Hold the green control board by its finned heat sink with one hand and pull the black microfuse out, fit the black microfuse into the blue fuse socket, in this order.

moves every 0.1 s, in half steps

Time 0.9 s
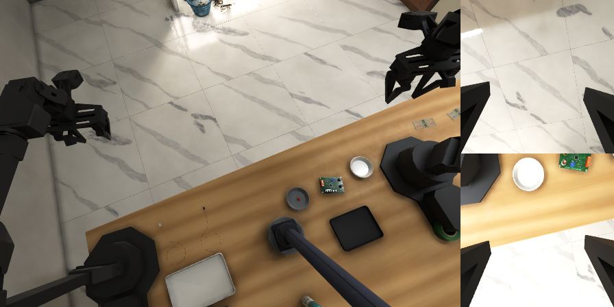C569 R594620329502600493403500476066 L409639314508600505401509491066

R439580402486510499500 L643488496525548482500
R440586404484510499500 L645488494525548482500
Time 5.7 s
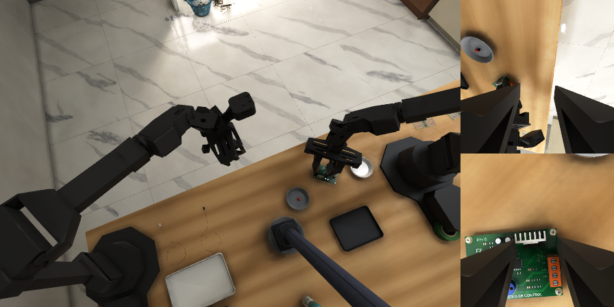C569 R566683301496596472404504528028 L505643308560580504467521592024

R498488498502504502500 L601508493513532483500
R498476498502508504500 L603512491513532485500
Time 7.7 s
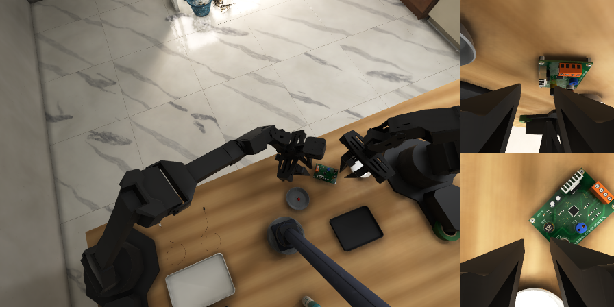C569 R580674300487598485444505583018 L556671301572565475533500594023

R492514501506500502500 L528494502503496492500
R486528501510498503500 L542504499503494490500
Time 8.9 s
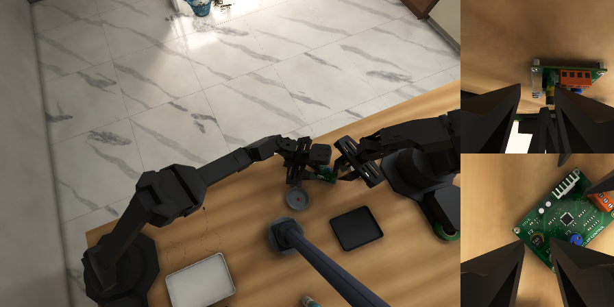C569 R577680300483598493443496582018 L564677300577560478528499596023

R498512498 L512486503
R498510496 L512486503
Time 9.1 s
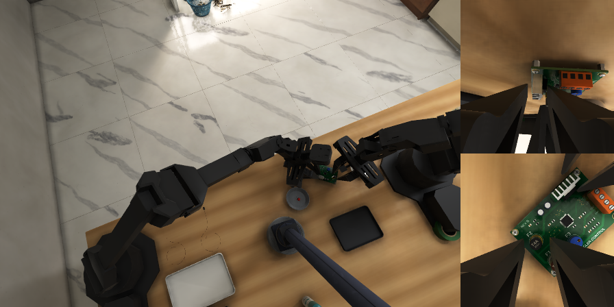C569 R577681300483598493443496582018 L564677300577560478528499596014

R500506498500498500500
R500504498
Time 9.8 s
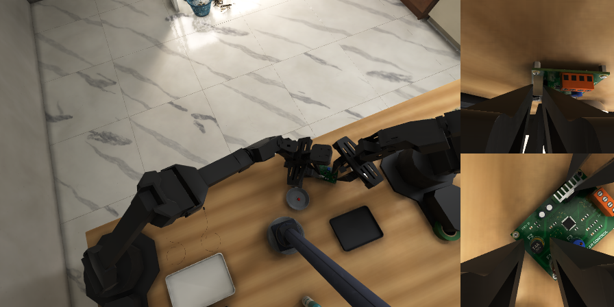C569 R577682300483598493442496581018 L564677300577560479527499596006

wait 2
R498500500 L496508500500500502500
R498498500500500502494 L486534495497500508500
L478558493495500512500
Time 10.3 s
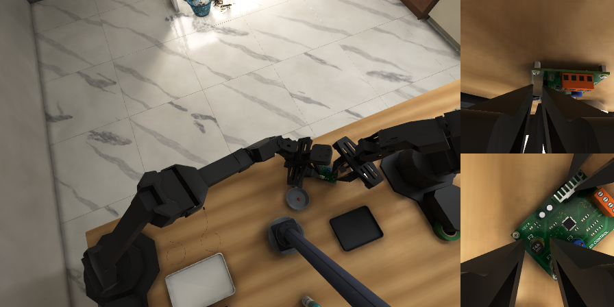C569 R577682300483598493442496581018 L564677300577560479527499596005

L473574488495502516500
L471578488
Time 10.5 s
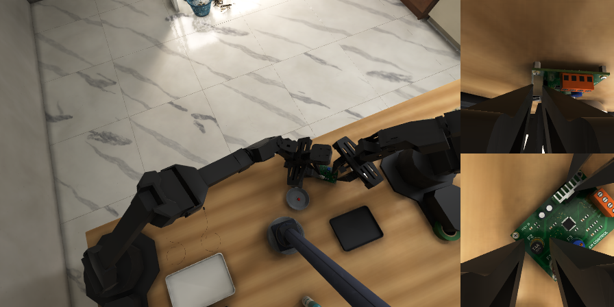C569 R577682300483598493442496581013 L564677300577560479527500596006

R498498500
hold
hold
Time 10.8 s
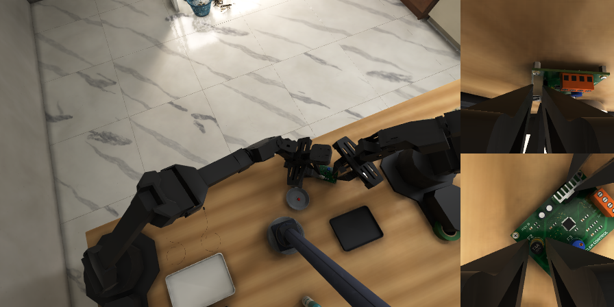C569 R577682300483598493442496581012 L564677300577560479527499596005

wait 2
R496498500500500502488
hold
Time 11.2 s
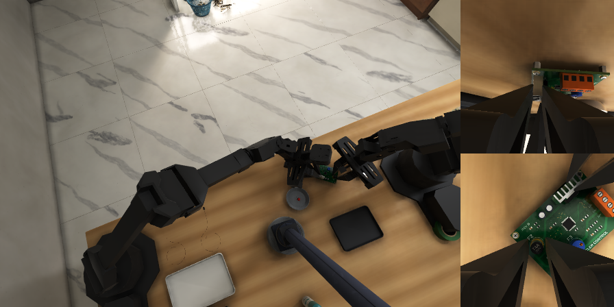C569 R577682300483598493442496581012 L564677300577560479527499596005

R496496500
hold
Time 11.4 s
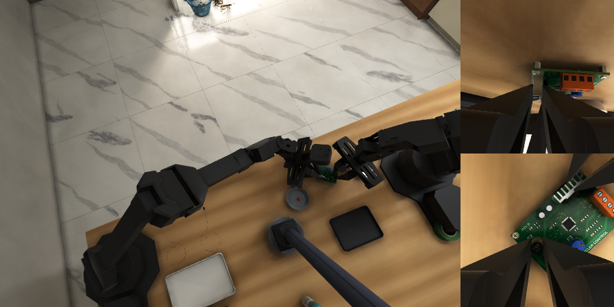C569 R577682300483598493442496581008 L564677300577560479527499596005

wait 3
R490488499500500504500
R486478501499500508500
R484472501
R482466501
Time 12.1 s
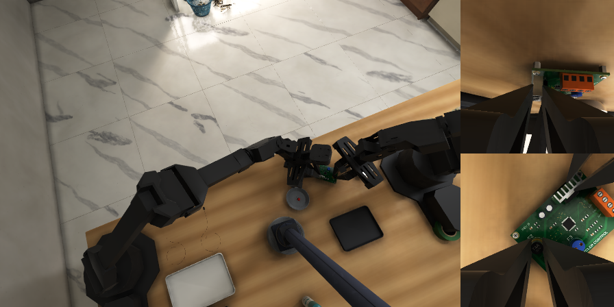C569 R577682300483598493442496581008 L564677300577560479526499596005

R482464501
R482464501 L471578488
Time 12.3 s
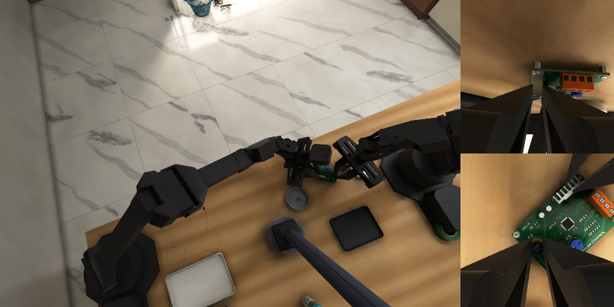C569 R577681300483598493442496581008 L564677300577560479526499596006

R484470499
hold
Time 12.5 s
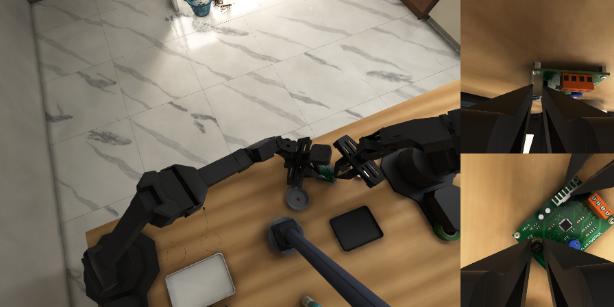C569 R576679300483598493442496581008 L564677300577560479526499596006

hold
hold
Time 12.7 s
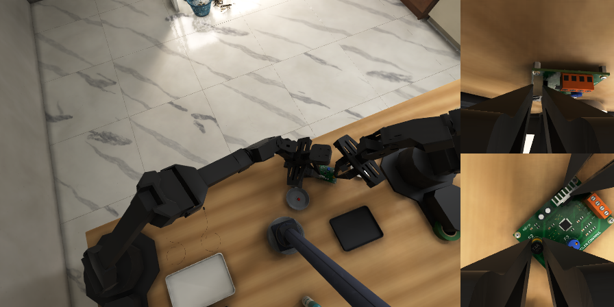C569 R576679300483598493442496581008 L564677300577560479526499596006

R483488511500502506500 L475568490497502516500
R480496523500502504500 L480556493497502514500
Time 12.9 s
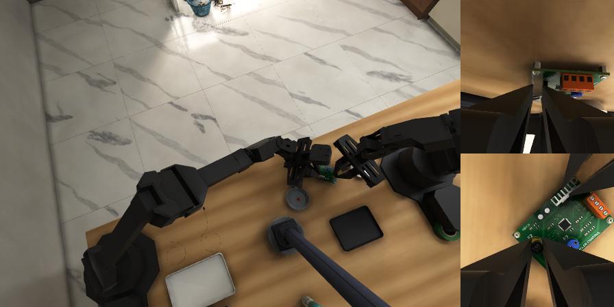C569 R576679300483598493442496581008 L564677300577560479526499596006

R476498534 L484544495497502510500
R471502538 L488536497497500508500
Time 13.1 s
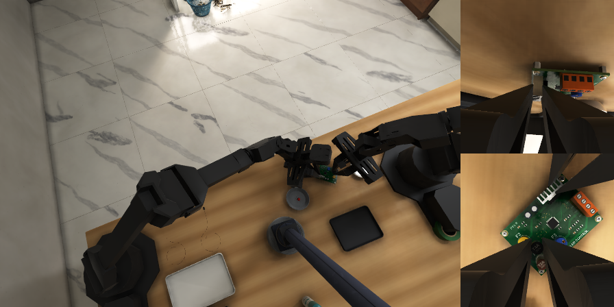C569 R575679303482598493442496581008 L564677300577560479526500596006

R472502534 L488534497
R476500526
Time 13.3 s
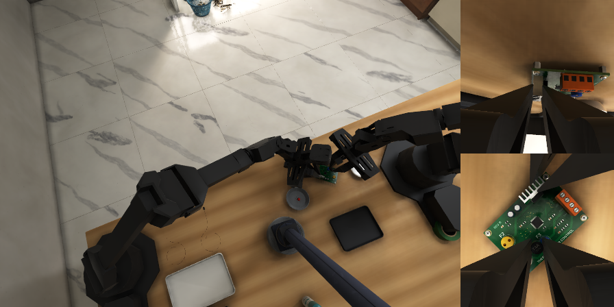C569 R574680306482598493442496582008 L564677300577560479526500596005

hold
hold
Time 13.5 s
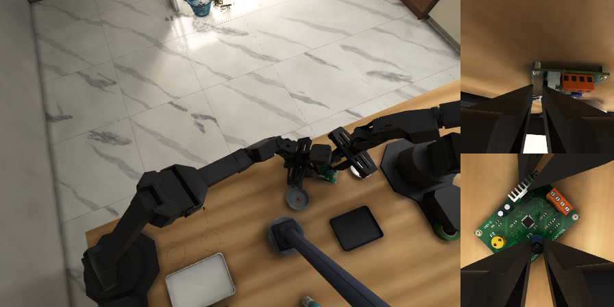C569 R573680307482598493443496582008 L564677300577560479526500596005

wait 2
R488498501
R488500499498500502500
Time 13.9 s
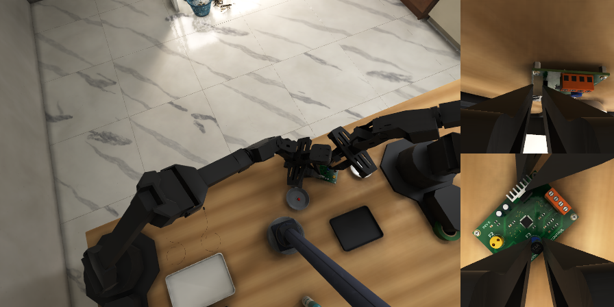C569 R573680307482598493443496582008 L564677300577560479526500596005

R490502499
hold
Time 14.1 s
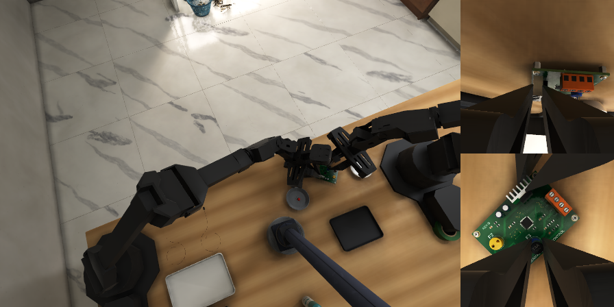C569 R573681307482598492442496582008 L564677300577560479526500596005

hold
R494496500
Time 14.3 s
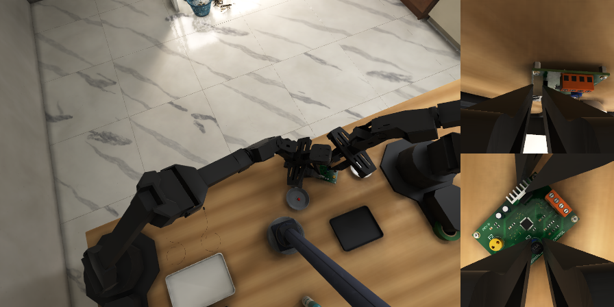C569 R573681307482598492443496582008 L564677300577560479526500596005

R498494498498500502500
hold
hold
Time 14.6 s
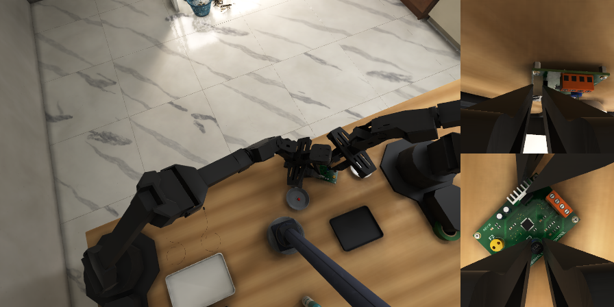C569 R573681306482598491442497582008 L564677300577560479526500596005

hold
R498492500
R496492500500498502500
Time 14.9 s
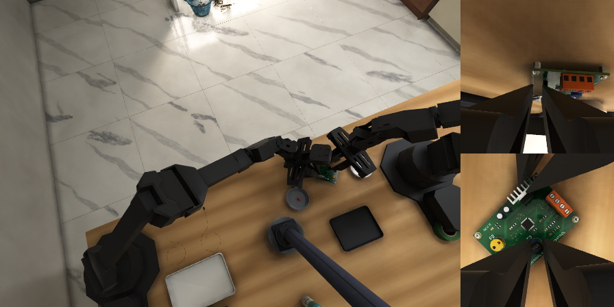C569 R573681306482598491443497582008 L564677300577560479526500596005

hold
R496492500
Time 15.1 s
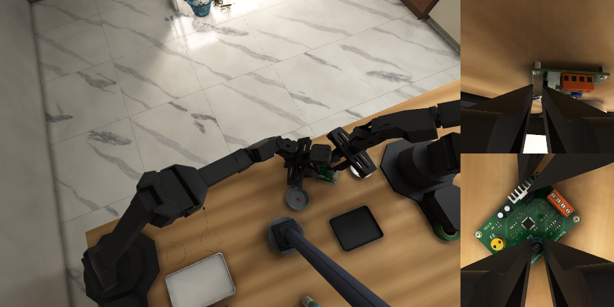C569 R573681306483598491442497581008 L564677300577560479526500596005

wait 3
R496492500500502502500
hold
hold
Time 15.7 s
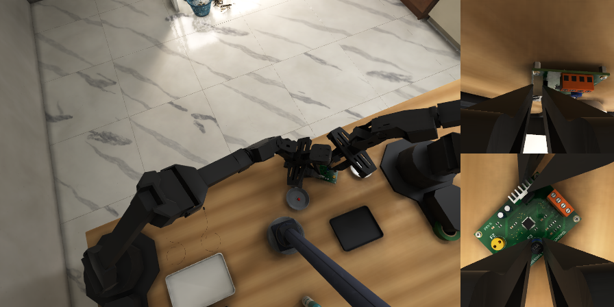C569 R573681306483598491442497582008 L564677300577560479526500597005

R500502500500500500500
R506510498
R508516499500498498500
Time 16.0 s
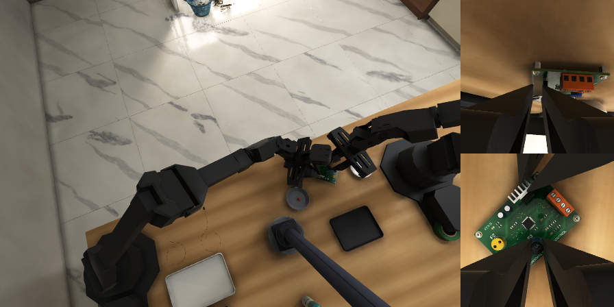C569 R573681306483598491443497582008 L564677300577560479526500597005

R512520497498498496500
R514522497498498494500
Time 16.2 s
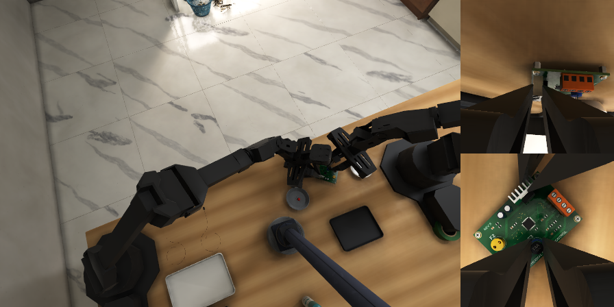C569 R573681306482598491442497582008 L564677300577560479526500597005

R516520497
hold
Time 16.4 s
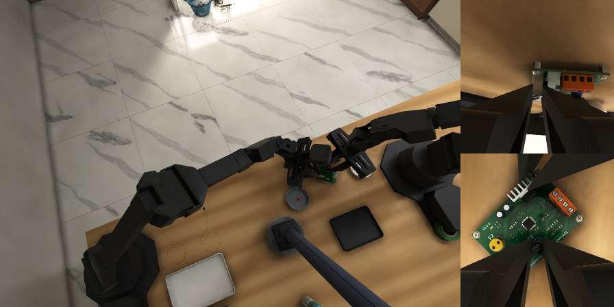C569 R573682306482598491442497581008 L564677300577560479526500597005

hold
R504502498500500498500
R494494500500500504500
R490488501
R488486501500500506500
hold
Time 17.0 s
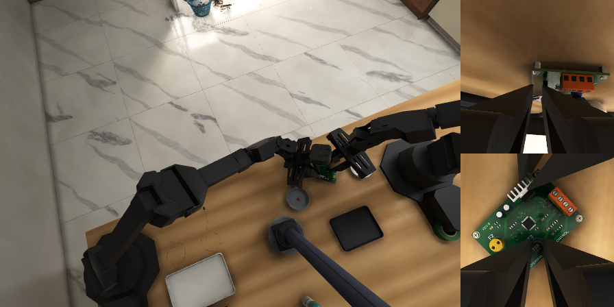C569 R573682306482598490442498581008 L564677300577560479526500597005

hold
R494492502500500504500 L496508500500500502500
R498496500500500502510 L502486502502500498515
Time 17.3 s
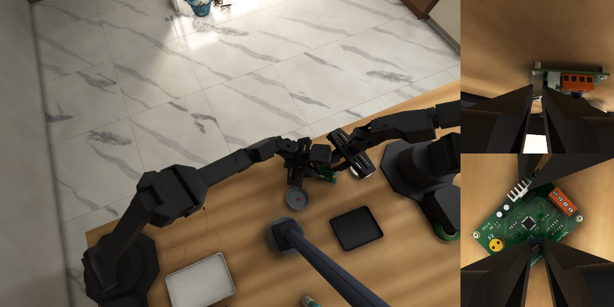C569 R573682306482598490442498581008 L564677300577560479526500597005

R500498500500500502508 L504482504
hold
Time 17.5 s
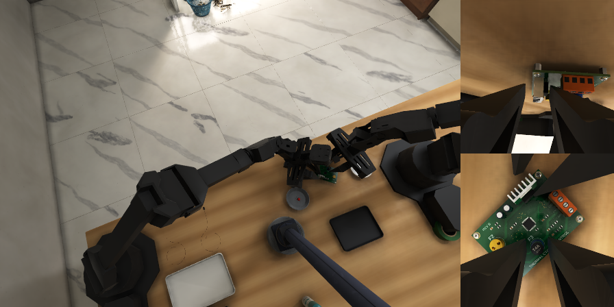C569 R573682306482598490442498581016 L564678300577560479526500596020

hold
R498494500 L504474504
R492476499500500504500 L495448508505500492500
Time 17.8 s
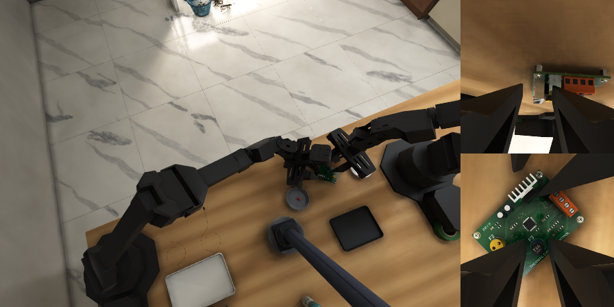C569 R574682306482598490442498581016 L564678300577561479526500597020

R486450497501500508500 L483416513507500490500
R486414497 L458384521
